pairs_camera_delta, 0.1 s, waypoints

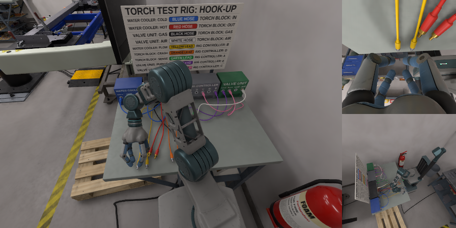R -155 209 637, 0 99 11, 71 8 -70, 33, tips 0 -26 157, 26 0 158, 0 26 158, -26 0 157. Base. Head -6 49. Camera 687, 0 -66 -75

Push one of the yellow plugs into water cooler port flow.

position x=-2 y=+5 z=+23 grip=-1 thumb thumb_x=+0 thumb_y=+0 thumb_z=+0 index index_x=+0 index_y=+0 index_z=+0 middle middle_x=+0 middle_y=+0 middle_z=+0 ring ring_x=+1 ring_y=+0 ring_z=-1 | base forward=+0 left=+0 turn_left=+0.0 | head pan=-0.1 tilt=+0.0
